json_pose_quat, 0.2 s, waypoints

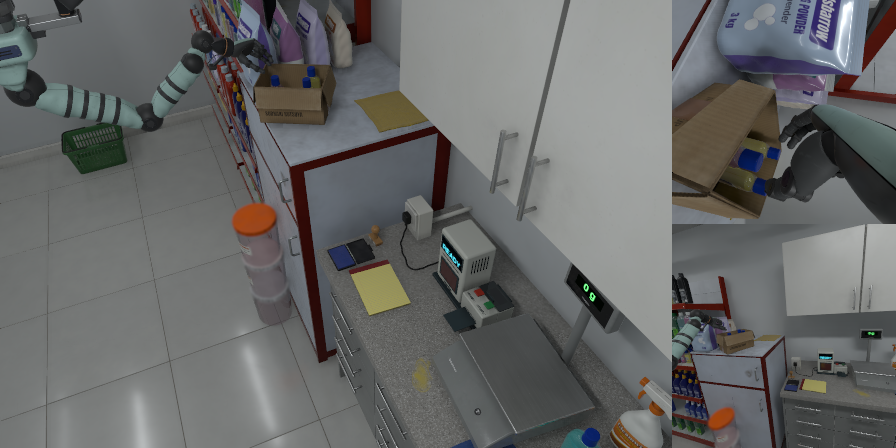R 762 20 1452, 65 -50 -57, 61 79 0, 54, tips 15 12 125, 24 82 126, 5 81 125, -11 40 66, -27 38 59. Base. Camera 397 -1747 2336, 23 69 -69, 93 -37 -6
{"arm": {"position": [0.762, 0.020, 1.452], "rotation": [0.439, 0.285, 0.839, -0.149], "gripper": 0.054, "thumb": [0.015, 0.012, 0.125], "index": [0.024, 0.082, 0.126], "middle": [0.005, 0.081, 0.125], "ring": [-0.011, 0.040, 0.066], "little": [-0.027, 0.038, 0.059]}, "base": [0.000, 0.000, 0.000]}

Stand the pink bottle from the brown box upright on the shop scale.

{"arm": {"position": [0.771, 0.012, 1.433], "rotation": [0.439, 0.285, 0.839, -0.148], "gripper": 0.048, "thumb": [0.015, 0.015, 0.125], "index": [0.024, 0.079, 0.126], "middle": [0.005, 0.079, 0.125], "little": [-0.027, 0.037, 0.059]}}
